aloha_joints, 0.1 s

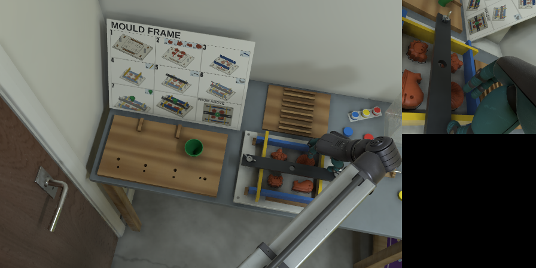R joints 37 83 266 37 -89 -100, 687 -337 70, 1 0 -100, 49 87 0, 48, tips 20 16 121, 24 80 123, 6 80 122, -8 31 78, -18 32 70. Torso joints 672. Base. Camera 165 -93 1318, 40 8 -92, 18 -98 -1
[0.637, 1.456, 0.266, 0.641, -1.553, -1.747, 0.52, 0.020, 0.016, 0.121, 0.024, 0.080, 0.123, 0.006, 0.080, 0.122, -0.008, 0.031, 0.078, -0.018, 0.032, 0.070, 0.672, 0.000, 0.000, 0.000]

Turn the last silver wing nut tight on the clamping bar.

[0.646, 1.459, 0.287, 0.627, -1.621, -1.835, 0.51, 0.015, 0.018, 0.120, 0.024, 0.080, 0.124, 0.006, 0.079, 0.122, -0.008, 0.031, 0.077, -0.018, 0.032, 0.070, 0.672, 0.000, 0.000, 0.000]
